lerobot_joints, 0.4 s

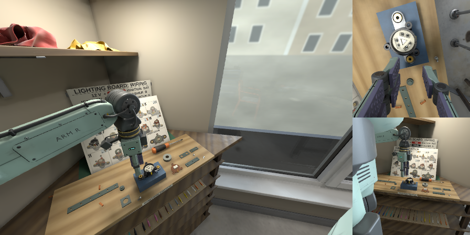R joints -58 112 64 121 -123 -99 28, 569 -65 123, 0 0 -100, -99 17 0, 33. Torso joints 586. Base. Camera 236 -45 484, 77 -43 -47, -48 -87 0
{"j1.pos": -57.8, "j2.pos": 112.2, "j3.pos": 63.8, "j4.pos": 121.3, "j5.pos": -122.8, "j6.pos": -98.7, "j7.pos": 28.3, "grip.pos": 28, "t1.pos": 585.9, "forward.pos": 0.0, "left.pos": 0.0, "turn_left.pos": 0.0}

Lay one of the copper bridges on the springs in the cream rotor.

{"j1.pos": -77.5, "j2.pos": 108.8, "j3.pos": 67.5, "j4.pos": 127.7, "j5.pos": -118.9, "j6.pos": -95.2, "j7.pos": 12.4, "grip.pos": 22, "t1.pos": 585.5, "forward.pos": -0.1, "left.pos": 0.1, "turn_left.pos": 0.0}
